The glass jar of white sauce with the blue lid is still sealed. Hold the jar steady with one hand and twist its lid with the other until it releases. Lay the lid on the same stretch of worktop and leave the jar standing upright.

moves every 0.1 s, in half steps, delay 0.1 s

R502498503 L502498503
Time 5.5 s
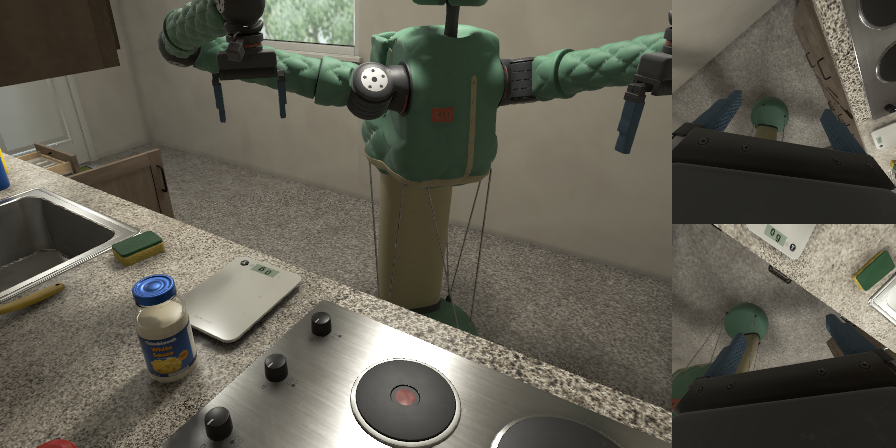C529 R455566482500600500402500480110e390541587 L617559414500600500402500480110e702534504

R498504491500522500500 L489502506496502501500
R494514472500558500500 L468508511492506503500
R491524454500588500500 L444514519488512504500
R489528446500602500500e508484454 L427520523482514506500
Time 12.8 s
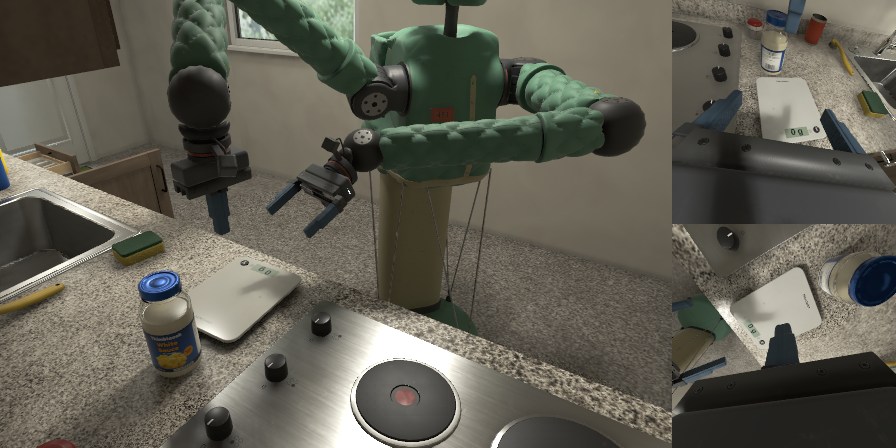C529 R450594415501600500429500429000e435489533 L474603439432542440433500575110e637570481

R485496476500500500540
R470500457500500500540
R460504440498500501540
R457506433498500501540
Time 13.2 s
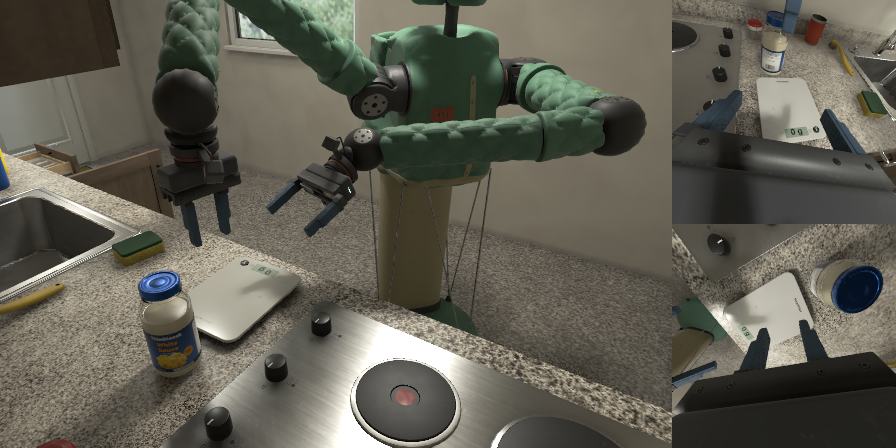C529 R444594406501600500429500429064e436493526 L474602439432542440433500575110e637569481

R458504434500500500520
R461502442
R464502449498500501500
R474500462
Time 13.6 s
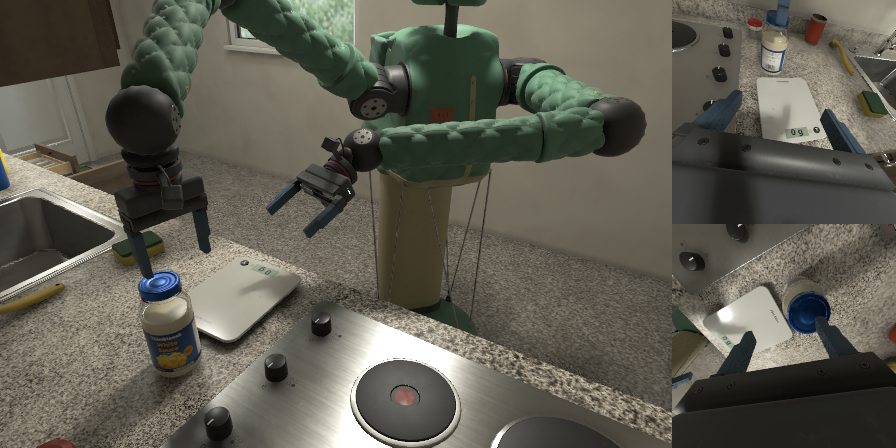C529 R436596394501600501429501429084e438499518 L474603439432542440433500575110e637569481

R480498470
R488496481
hold
R501496502
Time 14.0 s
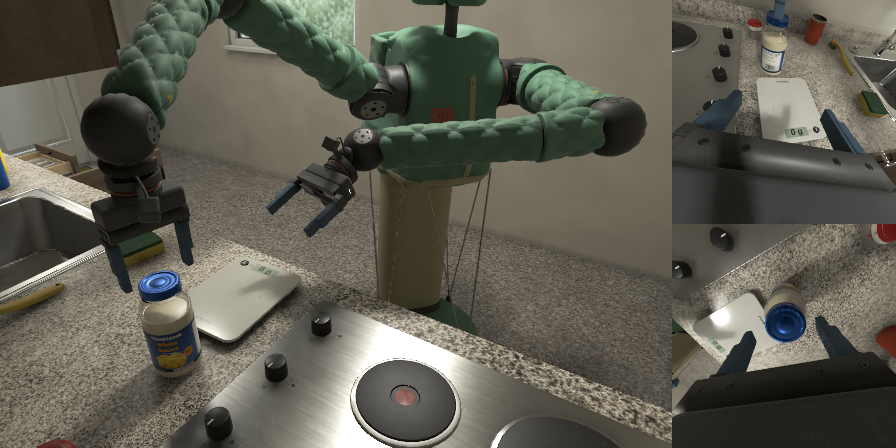C529 R432597388501600500429500429084e439503512 L474602439432542440433500575110e637569481

hold
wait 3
R505494504
R505492504
hold
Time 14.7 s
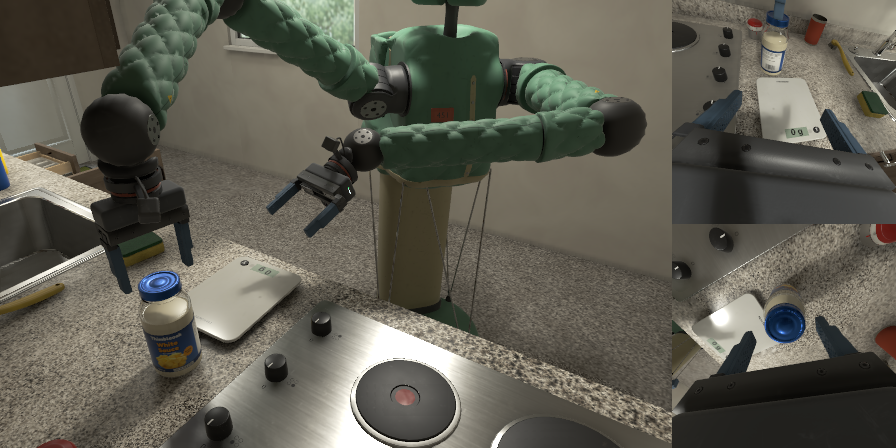C529 R433597388500600500429500429084e440503512 L474603439432542440433500575110e637569481

hold
hold
R500508503501500502484
R498518501
R498522501
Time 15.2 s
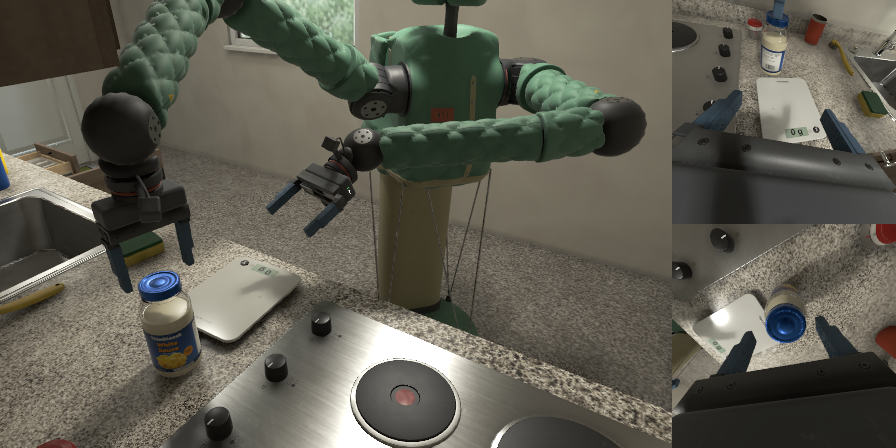C529 R433598388500600500429500429084e440504511 L474602439432542440433500575110e637569481

R500518503
hold
R504498505
hold
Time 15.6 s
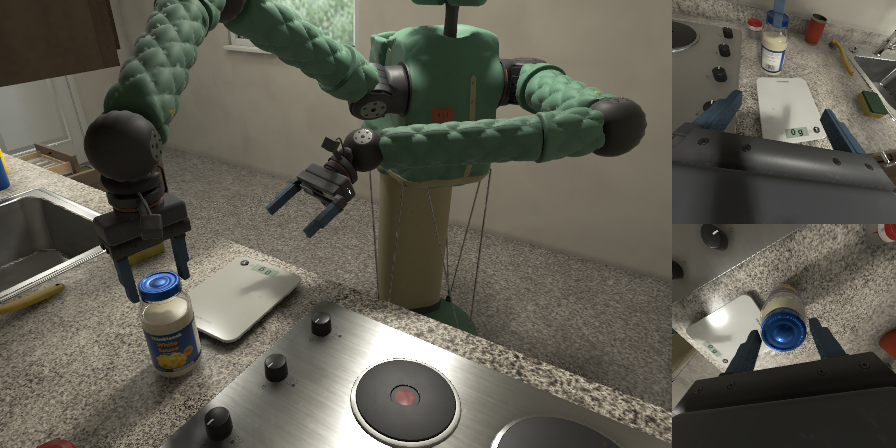C529 R432602388500600500429500429068e440505510 L474603439432542440433500575110e637569481

R502494503498500501460
R502496503498500501460
R502496503500500500490
R502496503500500500490
